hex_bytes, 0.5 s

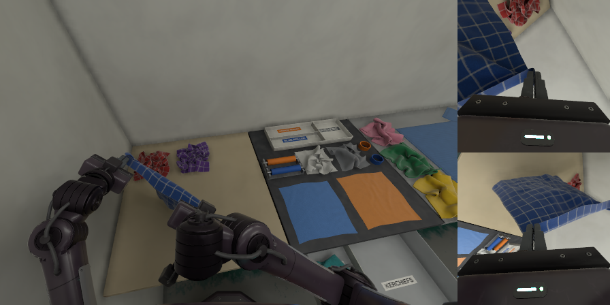R -78 461 201, -17 79 59, -86 -41 31, 2. L -331 466 375, -7 48 88, -80 -55 23, 2. Base. Head 0 49. Camera 1595, 0 75 66, 100 0 0

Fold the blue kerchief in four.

7258C467F800800800F8C6B790D71C800800800F81800800800800800
